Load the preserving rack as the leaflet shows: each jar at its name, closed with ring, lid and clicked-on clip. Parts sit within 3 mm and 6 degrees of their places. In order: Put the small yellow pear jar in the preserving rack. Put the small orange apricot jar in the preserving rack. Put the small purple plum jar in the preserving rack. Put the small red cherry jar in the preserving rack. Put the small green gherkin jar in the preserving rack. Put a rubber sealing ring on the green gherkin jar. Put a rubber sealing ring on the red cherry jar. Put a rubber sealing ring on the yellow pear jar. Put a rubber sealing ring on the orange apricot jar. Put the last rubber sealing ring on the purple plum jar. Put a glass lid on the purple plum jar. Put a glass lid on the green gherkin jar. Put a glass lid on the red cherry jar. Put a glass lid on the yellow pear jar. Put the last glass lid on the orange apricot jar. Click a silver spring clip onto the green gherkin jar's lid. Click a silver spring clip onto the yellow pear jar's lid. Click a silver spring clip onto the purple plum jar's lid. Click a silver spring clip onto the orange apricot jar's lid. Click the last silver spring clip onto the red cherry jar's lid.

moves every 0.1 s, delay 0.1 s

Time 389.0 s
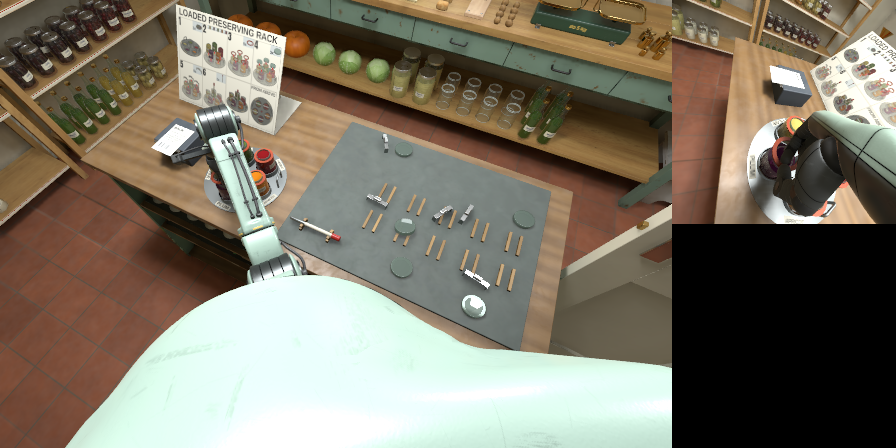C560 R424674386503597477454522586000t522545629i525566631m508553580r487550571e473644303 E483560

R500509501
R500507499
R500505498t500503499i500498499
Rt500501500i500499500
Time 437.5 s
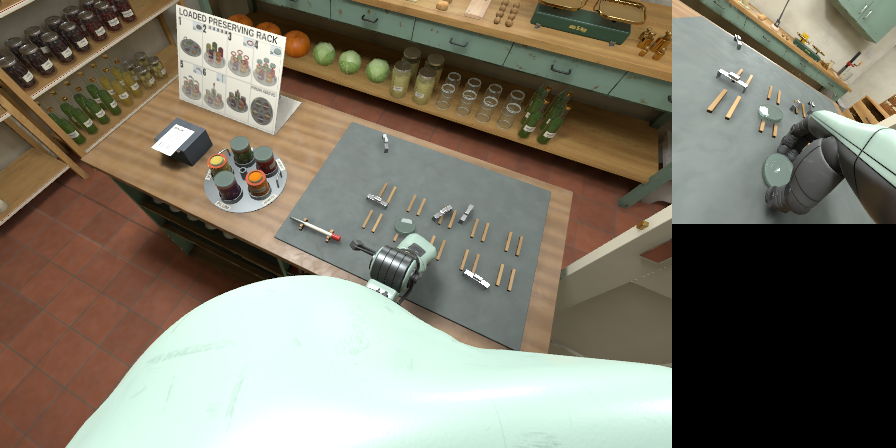C560 R544691332500600500570500571052t519518649i531589650m508589650r487548577e489662235 E483560

Rt501513498r500500497
Rr500500497
hold
R499500500r500501497
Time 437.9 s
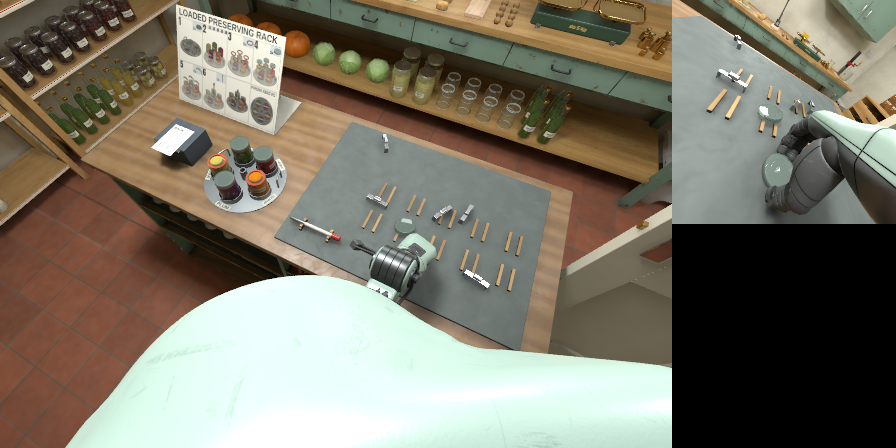C560 R544691332500600500570500571051t520519649i531589650m508589650r487548573e489662235 E483560

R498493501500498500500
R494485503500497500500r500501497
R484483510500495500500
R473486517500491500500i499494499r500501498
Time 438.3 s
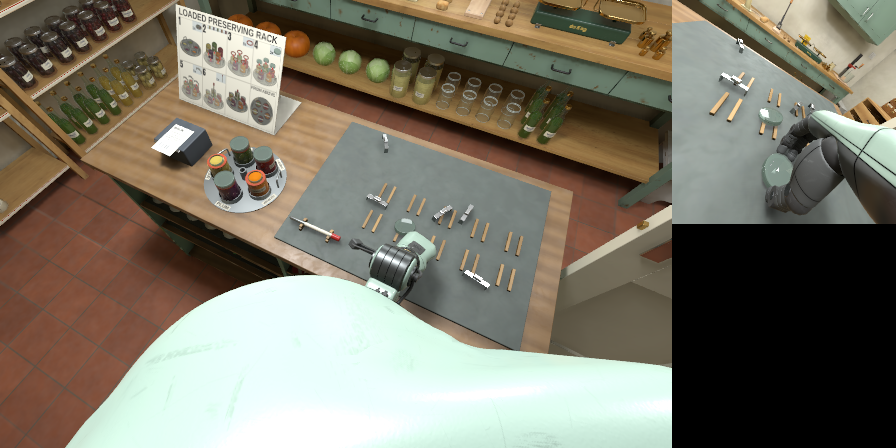C560 R543688332500600500569500573051t520519649i531589650m508589650r487549570e490662235 E483560

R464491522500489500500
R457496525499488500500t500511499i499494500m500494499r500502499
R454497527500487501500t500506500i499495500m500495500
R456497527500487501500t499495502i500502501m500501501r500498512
